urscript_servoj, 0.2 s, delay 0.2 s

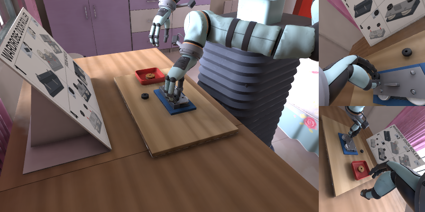R joints 63 58 -81 137 51 -89 109, 375 -115 128, 0 0 -100, 95 31 0, 44, tips 12 11 105, 20 68 105, 5 68 105. L joints 43 34 -54 103 48 -110 119, 497 138 60, 0 0 -100, -93 -36 0, 19, tips 12 -22 104, 20 -54 106, 6 -53 106. Torso joints 254. Base. Camera 838 569 392, -46 -69 -55, -83 56 0
servoj([1.0981, 1.0194, -1.4154, 2.3909, 0.8819, -1.5505, 1.9099]) # right
rq_move(117) # right
set_thumb([0.012, 0.011, 0.105]) # right
set_index([0.020, 0.068, 0.105]) # right
set_middle([0.005, 0.068, 0.105]) # right
servoj([0.7565, 0.5955, -0.9369, 1.7921, 0.8365, -1.9183, 2.0737]) # left
rq_move(195) # left
set_thumb([0.012, -0.022, 0.104]) # left
set_index([0.020, -0.054, 0.106]) # left
set_middle([0.006, -0.053, 0.106]) # left
set_torso([0.254])
set_base([0.000, 0.000, 0.0000])

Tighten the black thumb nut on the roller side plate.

rq_move(116) # right
servoj([0.8066, 0.7826, -1.0395, 1.8435, 0.7976, -1.4087, 1.5416]) # left
rq_move(247) # left
set_thumb([0.013, -0.032, 0.102]) # left
set_index([0.019, -0.048, 0.104]) # left
set_middle([0.006, -0.050, 0.104]) # left
set_base([0.000, 0.000, 0.0001])
